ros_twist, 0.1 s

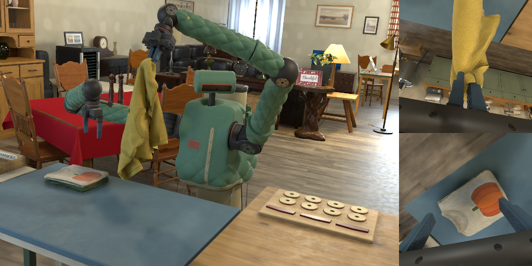R 554 -379 217, 0 0 -100, 35 94 0, 110. L 771 64 588, 56 0 -83, 1 100 0, 7. Base. Camera 2073 886 746, -88 -41 -25, -44 90 6

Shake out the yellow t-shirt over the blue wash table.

right_twist: {linear: {x: 0.000, y: 0.000, z: 0.000}, angular: {x: 0.00, y: 0.00, z: 0.00}}
right_gripper: {position: 0.110}
left_twist: {linear: {x: 0.006, y: 0.003, z: 0.007}, angular: {x: 0.00, y: 0.00, z: 0.00}}
left_gripper: {position: 0.006}
cmd_vel: {linear: {x: 0.000, y: 0.000}, angular: {z: 0.00}}
